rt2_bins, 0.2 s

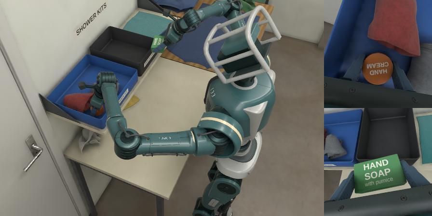R 459 -176 1280, 68 16 -72, 22 -98 -1, 90. L 592 189 1145, 36 6 -93, 13 -99 -1, 55. Base. Camera -75 937 2255, 28 -59 -76, -91 -41 -1

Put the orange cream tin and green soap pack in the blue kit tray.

0 128 128 128 128 128 128 54 128 128 125 128 128 128 137 128 128 128
